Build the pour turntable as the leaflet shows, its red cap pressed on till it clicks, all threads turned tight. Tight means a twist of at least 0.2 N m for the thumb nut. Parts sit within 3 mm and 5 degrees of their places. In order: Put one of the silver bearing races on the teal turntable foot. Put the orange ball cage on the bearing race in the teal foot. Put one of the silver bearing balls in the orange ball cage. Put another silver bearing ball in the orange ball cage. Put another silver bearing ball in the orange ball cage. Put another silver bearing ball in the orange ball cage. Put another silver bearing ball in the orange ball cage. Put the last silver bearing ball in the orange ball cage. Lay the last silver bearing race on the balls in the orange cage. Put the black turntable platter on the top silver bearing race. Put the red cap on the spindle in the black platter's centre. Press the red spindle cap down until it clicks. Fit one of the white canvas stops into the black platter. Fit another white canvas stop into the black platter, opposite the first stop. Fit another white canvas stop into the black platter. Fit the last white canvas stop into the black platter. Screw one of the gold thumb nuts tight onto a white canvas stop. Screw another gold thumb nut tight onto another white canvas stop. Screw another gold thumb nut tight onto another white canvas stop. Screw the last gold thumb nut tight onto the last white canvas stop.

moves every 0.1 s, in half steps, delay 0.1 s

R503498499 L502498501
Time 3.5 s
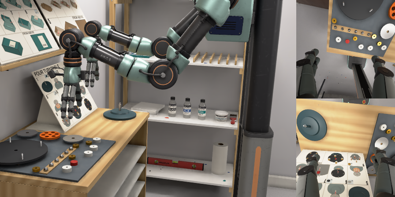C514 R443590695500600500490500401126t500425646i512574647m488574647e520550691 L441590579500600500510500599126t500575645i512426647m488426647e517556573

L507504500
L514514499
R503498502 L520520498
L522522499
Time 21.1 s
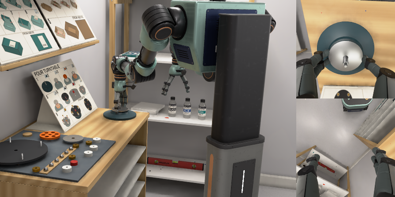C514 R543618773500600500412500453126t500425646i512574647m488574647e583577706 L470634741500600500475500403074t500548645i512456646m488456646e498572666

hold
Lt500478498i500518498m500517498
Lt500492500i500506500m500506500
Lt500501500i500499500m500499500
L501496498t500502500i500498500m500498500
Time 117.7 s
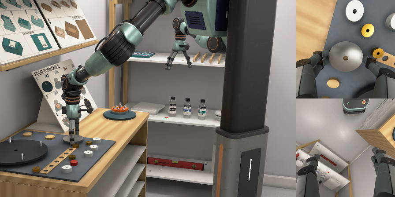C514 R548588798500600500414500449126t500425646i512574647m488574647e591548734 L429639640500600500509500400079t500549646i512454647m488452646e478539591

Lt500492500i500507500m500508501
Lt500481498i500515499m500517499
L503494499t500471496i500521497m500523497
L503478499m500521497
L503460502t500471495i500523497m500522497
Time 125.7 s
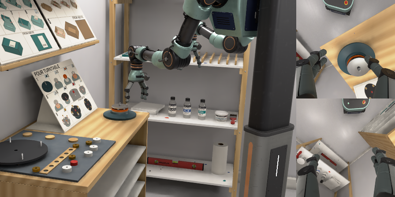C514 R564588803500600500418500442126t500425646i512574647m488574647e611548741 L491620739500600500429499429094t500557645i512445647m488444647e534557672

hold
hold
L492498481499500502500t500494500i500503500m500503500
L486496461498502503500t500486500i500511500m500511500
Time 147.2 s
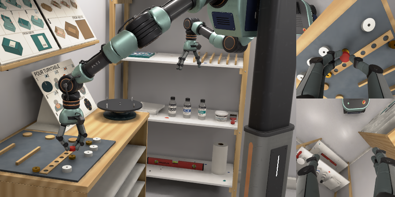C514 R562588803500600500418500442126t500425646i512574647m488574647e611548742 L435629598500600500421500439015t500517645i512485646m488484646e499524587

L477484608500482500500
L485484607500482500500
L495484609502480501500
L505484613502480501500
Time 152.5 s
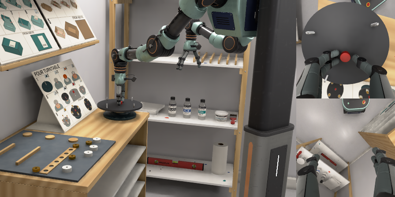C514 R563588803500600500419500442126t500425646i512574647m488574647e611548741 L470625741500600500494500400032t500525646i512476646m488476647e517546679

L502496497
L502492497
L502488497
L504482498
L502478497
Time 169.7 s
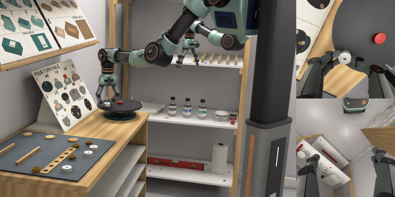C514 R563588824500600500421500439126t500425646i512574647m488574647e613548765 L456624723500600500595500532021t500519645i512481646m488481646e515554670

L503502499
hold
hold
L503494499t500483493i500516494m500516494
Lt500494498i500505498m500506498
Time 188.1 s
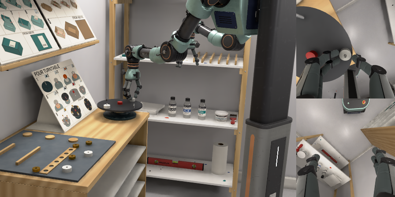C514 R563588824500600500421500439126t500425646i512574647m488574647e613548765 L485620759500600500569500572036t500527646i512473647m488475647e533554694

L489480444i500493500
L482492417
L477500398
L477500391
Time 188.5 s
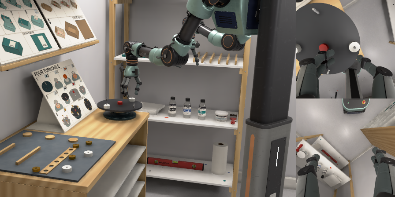C514 R563588824500600500421500439126t500425646i512574647m488574647e613548765 L483617746500600500569500572055t500537646i512464647m488465647e533560681

L477500391
L478500393
L478500393
L478500389
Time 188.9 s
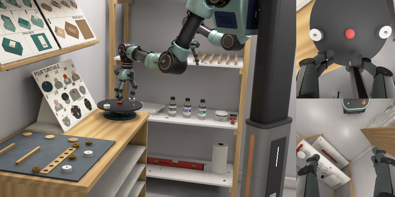C514 R563588824500600500421500439126t500425646i512574647m488574647e613548765 L478617724500600500569500572055t500537646i512464647m488464647e528563660

L479500392
L479502392
L477504391
L477506391
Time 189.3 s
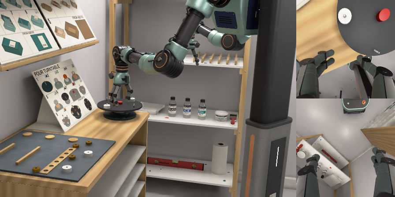C514 R563588824500600500421500439126t500425646i512574647m488574647e613548765 L473618701500600500569500572055t500537646i512464647m488464647e522557636

L479508394
L479510394
L479510394
L479512394
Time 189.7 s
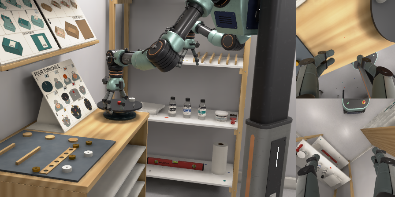C514 R563588824500600500421500439126t500425646i512574647m488574647e613548765 L468620679500600500569500572055t500537646i512464647m488464647e516543616

L479512394
L479512392
L478512393
L479512392
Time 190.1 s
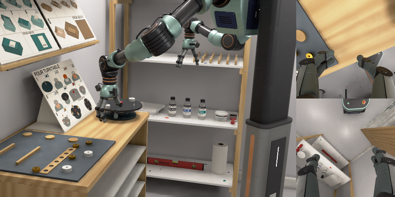C514 R563588824500600500421500439126t500425646i512574647m488574647e613548765 L463624657500600500569500573055t500537646i512464647m488464647e510525604

L480512393
L479512394
L479512392
L480512393
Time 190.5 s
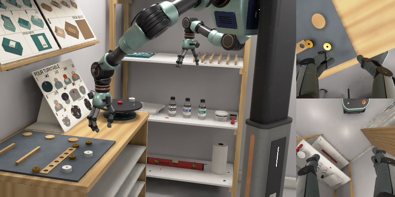C514 R563588824500600500421500439126t500425646i512574647m488574647e613548765 L458627635500600500569500573055t500537646i512464647m488464647e507514601

L479512394
L480512393
L481510403
L483510415
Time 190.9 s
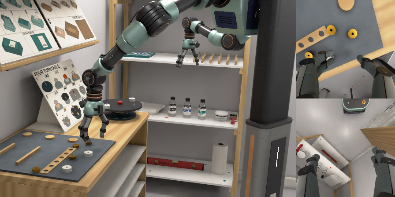C514 R563588824500600500421500439126t500425646i512574647m488574647e613548765 L453630613500600500569500573055t500537646i512464647m488464647e509516600

L490514443
L498518468
hold
L504502498
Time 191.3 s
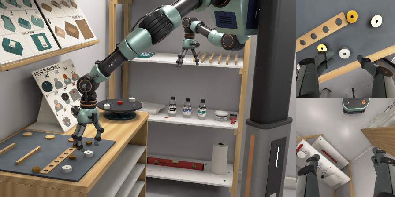C514 R563588824500600500421500439126t500425646i512574647m488574647e613548765 L451633602500600500569499573055t500537646i512464647m488464647e511523602

hold
hold
hold
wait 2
L503496502
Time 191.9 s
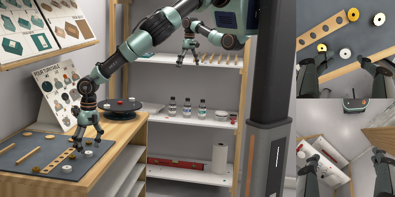C514 R563588824500600500421500439126t500425646i512574647m488574647e613548765 L451634602500600500569500573055t500537646i512464647m488464647e511523602

hold
hold
hold
L501510498t500495500i500505500m500505500
L501520498
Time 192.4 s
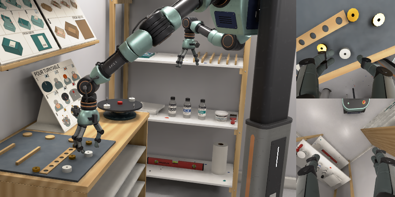C514 R563588824500600500421500439126t500425646i512574647m488574647e613548765 L450634603500600500569500572055t500537646i512464647m488464647e511524602

L502524501t500495500i500505500m500505500
L502518501t500495500i500505500m500505500
L503512499t500495500i500505500m500505500
Lt500495500i500505500m500505500
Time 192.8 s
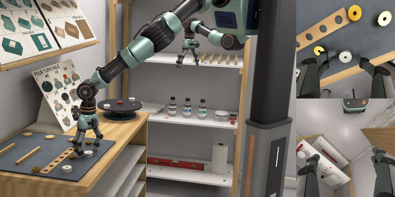C514 R563588824500600500421500439126t500425646i512574647m488574647e613548765 L450639603500600500569500573043t500531646i512470647m488470647e512530606

Lt500495500i500505500m500505500
L504498500t500495500i500505500m500505500
Lt500495500i500506500m500505500
Lt500495500m500505500
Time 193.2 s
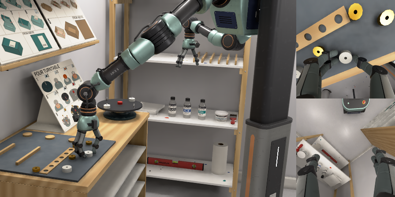C514 R563588824500600500421500439126t500425646i512574647m488574647e613548765 L450639602500600500569500572033t500525646i512473647m488476647e512530606

Lt500495500i500506500m500505500
Lt500495500i500506500m500505500
Lt500500499i500507500m500500499
L504496500t500500499i500507499m500500499
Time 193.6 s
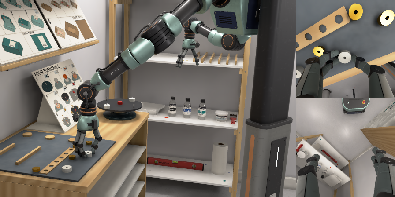C514 R563588824500600500421500439126t500425646i512574647m488574647e613548765 L450639602500600500569501573026t500521646i512476648m488479647e512530606

L504480500i500508499
L503462502t500498500i500502499m500501500
L505454515t500488496i500508497m500508498
L514460532499500497500t500478491i500514494m500515495
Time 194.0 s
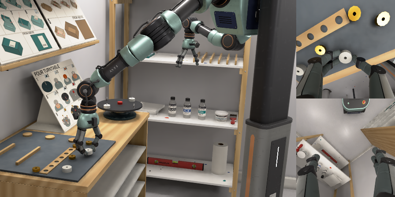C514 R562588824500600500421500439126t500425646i512574647m488574647e613548765 L450634603500600500569500573026t500523646i512479647m488479646e511522602

L522468560498500496500t500473488i500520492m500519493
L530476586498500496500t500475489i500520492
L534480599i500521492
L534480602t500477489
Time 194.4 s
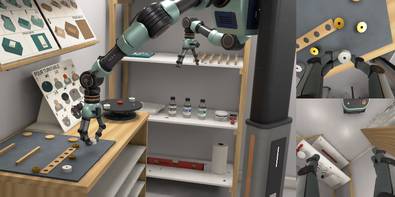C514 R563588824500600500421500439126t500425646i512574647m488574647e613548765 L455629617502600498569500572021t500519645i512479647m488481646e507513600

L535480600
L536480603
L534480602
L536480603
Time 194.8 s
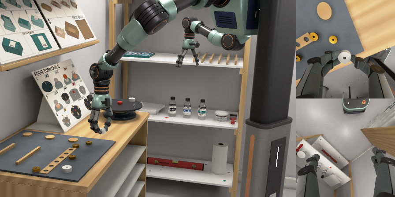C514 R563588824500600500421500439126t500425646i512574647m488574647e613548765 L461625638502600498569500572021t500519645i512479647m488481646e507515601

L534480602
L535480605
L535480605502500501500
L537482602
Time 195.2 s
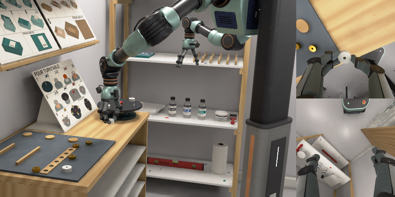C514 R563588824500600500421500439126t500425646i512574647m488574647e613548765 L468622660502600498569500573021t500519645i512479647m488481646e512529606

L536482603502500501500
L536482603
L536482603502500501500
L534482602
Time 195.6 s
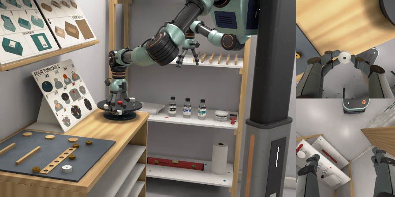C514 R563588824500600500421500439126t500425646i512574647m488574647e613548765 L475618681501600499569500572021t500519645i512479647m488481646e520548619

L535484605501500503500
L535488605
L536492603
L536494603
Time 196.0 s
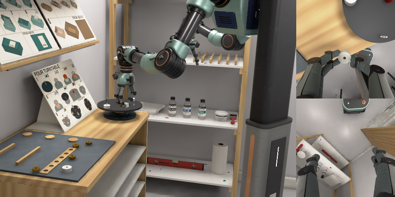C514 R563588824500600500421500439126t500425646i512574647m488574647e613548765 L481616703500600500569500572021t500519645i512479647m488481646e529562642

L535494598
L532496591
L523498567501500503500
L516500540
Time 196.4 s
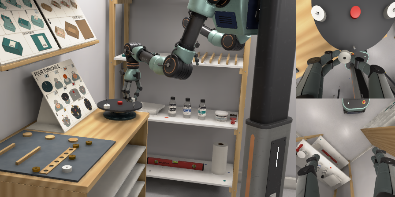C514 R563588824500600500421500439126t500425646i512574647m488574647e613548765 L488615723500600500569500572021t500519645i512479647m488481646e537566662

L508500514502500501500
Lm500519492
hold
hold
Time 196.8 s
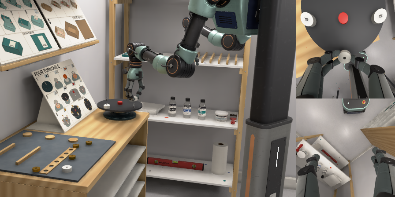C514 R563588824500600500421500439126t500425646i512574647m488574647e613548765 L489616726499600500569500572021t500519645i512479647m488481646e538566664

hold
hold
hold
L501500498
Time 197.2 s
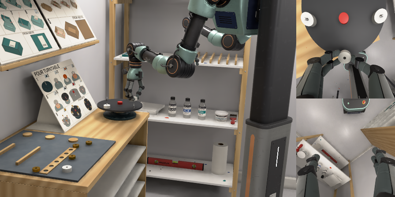C514 R563588824500600500421500439126t500425646i512574647m488574647e613548765 L489616726499600500569500572021t500519645i512479647m488481646e538566664

hold
hold
hold
L503504499
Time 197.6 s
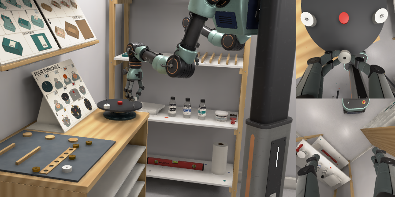C514 R563588824500600500421500439126t500425646i512574647m488574647e613548765 L489616726500600500569500572021t500519645i512479647m488481646e538566664

L504512498
L504518498
L503516499
L503512499
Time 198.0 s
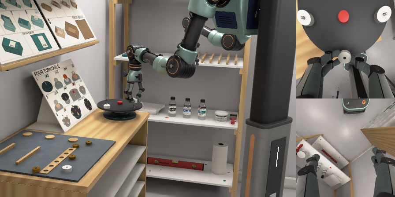C514 R563588824500600500421500439126t500425646i512574647m488574647e613548765 L489619726500600500569500572021t500519645i512479647m488481646e539566664

L501508498
L501504498
hold
hold
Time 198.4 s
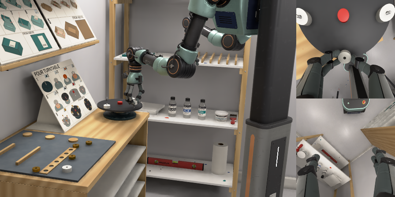C514 R563588824500600500421500439126t500425646i512574647m488574647e613548765 L489621726500600500569500572021t500519645i512479647m488481646e539566664

hold
L501510498
L503522499
L509524508
L515514521
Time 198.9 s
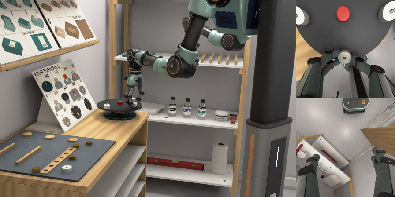C514 R563588824500600500421500439126t500425646i512574647m488574647e613548765 L490624727500600500569500572021t500519645i512479647m488481646e540566664

L523506544
L525500564
L519498577t500480491i500519493m500517493
L507498579t500477490i500520493m500519493
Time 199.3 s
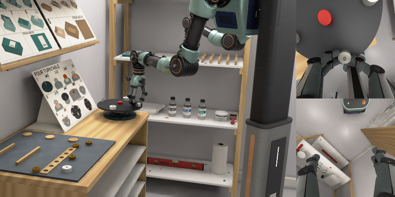C514 R563588824500600500421500439126t500425646i512574647m488574647e613548765 L494625738500600500569500572021t500519645i512480647m488481646e543565675

L497496568t500483493i500516495m500515495
L493498547t500484494i500515495m500513495
L495498525
hold
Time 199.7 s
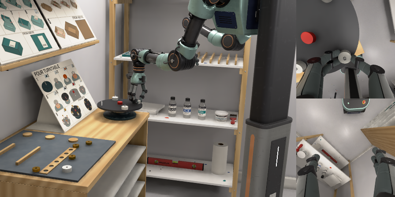C514 R563588824500600500421500439126t500425646i512574647m488574647e613548765 L492625750500600500569500572022t500520645i512479647m488481646e541561686

hold
hold
hold
hold
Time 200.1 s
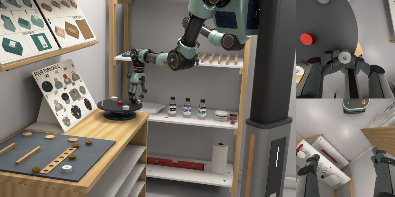C514 R563588824500600500421500439126t500425646i512574647m488574647e613548765 L493625750499600500569500572022t500520645i512479647m488481646e541561686

L501496498t500491497i500508498m500507498
Lt500499500i500501500m500501500
L501494498t500501500i500499500m500499500
L501492498t500502500i500497500m500498500
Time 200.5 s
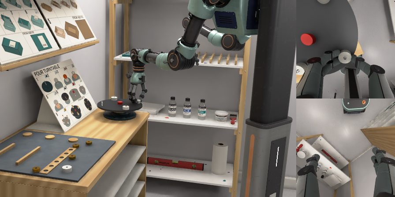C514 R563588824500600500421500439126t500425646i512574647m488574647e613548765 L493625750499600500569500572025t500522646i512478647m488480646e541561685

L501480498t500503500i500496500m500496500
L501470498t500507500i500493500m500493500
L503464499t500514499i500487499m500486500
L504466498t500512500
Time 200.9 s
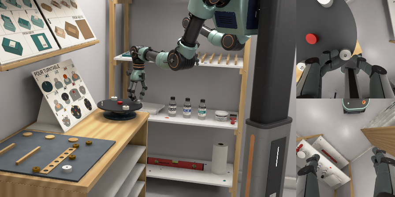C514 R563588824500600500421500439126t500425646i512574647m488574647e613548765 L492620750499600500569500572039t500529646i512471647m488473646e541561685

L504478498
L501490498i500497500m500496500
hold
Lt500501500
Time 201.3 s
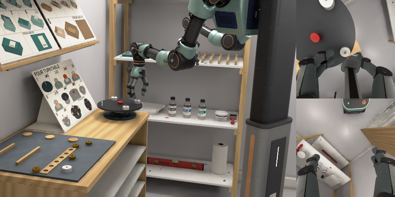C514 R563588824500600500421500439126t500425646i512574647m488574647e613548765 L493617750499600500569500572055t500536646i512464647m488465646e541561685

B500501499
B498509495
B495524486
B491540477
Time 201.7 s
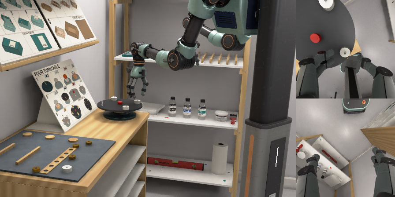C514 R564589823500600499420499440126t500425646i512574647m488574647e612548761 L492617750499600500570501571055t500537646i512464647m488464646e538561684

B489549471
B489550471
B491543475
B494530482
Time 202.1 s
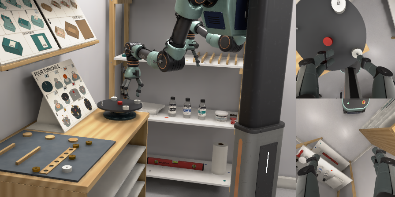C514 R560588809500600500415501447126t500425646i512574647m488574647e606548746 L483617742500600501576500566055t500537646i512464647m488464646e526561675

hold
hold
hold
hold
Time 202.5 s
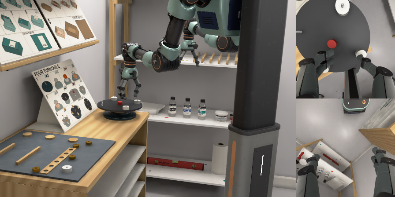C514 R562589810500600500415500448126t500425646i512574647m488574647e605548745 L484618744499600500577500564055t500537646i512464647m488464646e524561674

hold
hold
hold
hold
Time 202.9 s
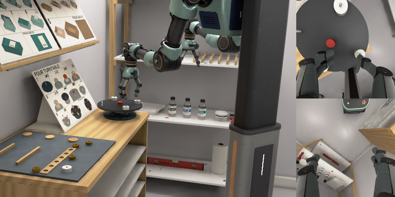C514 R560588808500600500415500448126t500425646i512574647m488574647e605548744 L483618742500600500576500564055t500537646i512464647m488464646e524561674

hold
hold
L502498497
L493498477
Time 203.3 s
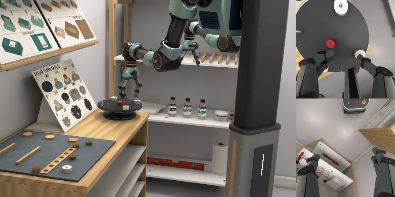C514 R561588809500600500415500448126t500425646i512574647m488574647e605548745 L483618743499600500576500564055t500537646i512464647m488464646e524561674

L482498456
L469498430500498500500
L460498411
L457498400500498500500
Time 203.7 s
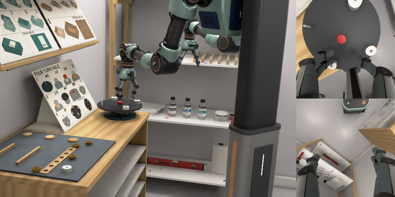C514 R561588809500600500415500448126t500425646i512574647m488574647e605548744 L477618730499600500576501565055t500537646i512464647m488464646e520564662

L457498400
L455498396500498500500
L454498398
L455500396500498500500
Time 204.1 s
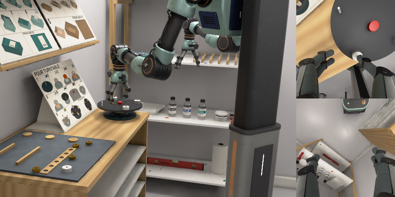C514 R561588809500600500415500448126t500425646i512574647m488574647e605548745 L468617709499600501575500566055t500537646i512464647m488464646e510564641

L457504397
L457506400500498500500
L457506400500498500500
L457508397
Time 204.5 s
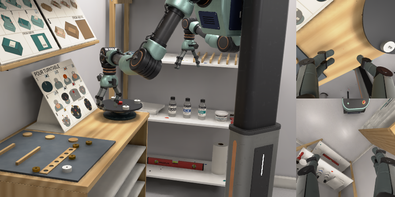C514 R561588809500600500415500448126t500425646i512574647m488574647e605548745 L458619688499600500574500567055t500537646i512464647m488464646e499554619

L456510399500498500500
L457510400
L458510398500498500500
L457510400500498500500
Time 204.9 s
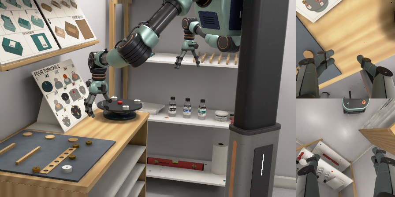C514 R561588809500600500415500448126t500425646i512574647m488574647e605548745 L449622667499600500574500568055t500537646i512464647m488464646e489538603

L458510403500498500500
L457510397500498500500
L457510397500498500500
L457508397500498500500
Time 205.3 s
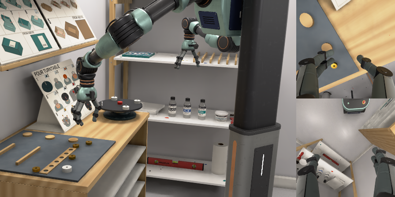C514 R561588809500600500415500448126t500425646i512574647m488574647e605548745 L439624647500600500572500569055t500537646i512464647m488464646e483522596

L458508398500498500500
L459510396
L461510397500498500500
L469508393
